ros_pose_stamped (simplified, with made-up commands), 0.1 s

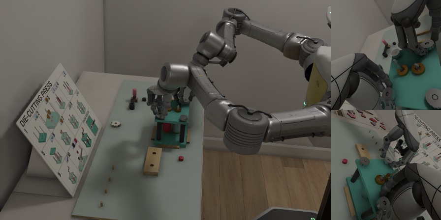R 579 -44 140, 0 -1 -100, 77 63 -1, 27, tips 15 31 134, 26 73 136, 7 73 135, -11 44 68. L 666 76 140, -1 1 -100, -55 83 2, 26, tips 15 -30 134, 26 -72 136, 6 -73 135, -11 -43 68. Base. Camera 562 1414 958, 6 -86 -51, -99 -10 5
right_pose: {position: {x: 0.5793, y: -0.0443, z: 0.1397}, orientation: {x: 0.427, y: 0.904, z: -0.004, w: 0.001}}
right_gripper: {position: 0.0265}
right_thumb: {thumb_x: 0.0153, thumb_y: 0.0306, thumb_z: 0.1343}
right_index: {index_x: 0.0263, index_y: 0.0734, index_z: 0.1356}
right_middle: {middle_x: 0.0067, middle_y: 0.0734, middle_z: 0.1351}
right_ring: {ring_x: -0.0107, ring_y: 0.0438, ring_z: 0.0681}
left_pose: {position: {x: 0.6660, y: 0.0756, z: 0.1405}, orientation: {x: 0.289, y: -0.957, z: -0.008, w: 0.003}}
left_gripper: {position: 0.0260}
left_thumb: {thumb_x: 0.0152, thumb_y: -0.0301, thumb_z: 0.1340}
left_index: {index_x: 0.0262, index_y: -0.0716, index_z: 0.1357}
left_middle: {middle_x: 0.0061, middle_y: -0.0730, middle_z: 0.1353}
left_ring: {ring_x: -0.0107, ring_y: -0.0434, ring_z: 0.0677}
base: {forward: 0.0000, left: 0.0000, turn_left: 0.000}

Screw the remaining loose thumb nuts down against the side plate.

right_pose: {position: {x: 0.5814, y: -0.0443, z: 0.1404}, orientation: {x: 0.221, y: 0.975, z: -0.001, w: -0.001}}
right_gripper: {position: 0.0282}
right_thumb: {thumb_x: 0.0153, thumb_y: 0.0296, thumb_z: 0.1342}
right_index: {index_x: 0.0263, index_y: 0.0735, index_z: 0.1355}
right_middle: {middle_x: 0.0067, middle_y: 0.0746, middle_z: 0.1351}
right_ring: {ring_x: -0.0107, ring_y: 0.0438, ring_z: 0.0682}
left_pose: {position: {x: 0.6654, y: 0.0741, z: 0.1408}, orientation: {x: 0.487, y: -0.873, z: -0.005, w: 0.002}}
left_gripper: {position: 0.0279}
left_thumb: {thumb_x: 0.0154, thumb_y: -0.0298, thumb_z: 0.1340}
left_index: {index_x: 0.0262, index_y: -0.0733, index_z: 0.1357}
left_middle: {middle_x: 0.0061, middle_y: -0.0731, middle_z: 0.1353}
left_ring: {ring_x: -0.0107, ring_y: -0.0434, ring_z: 0.0678}
base: {forward: 0.0000, left: -0.0001, turn_left: 0.000}
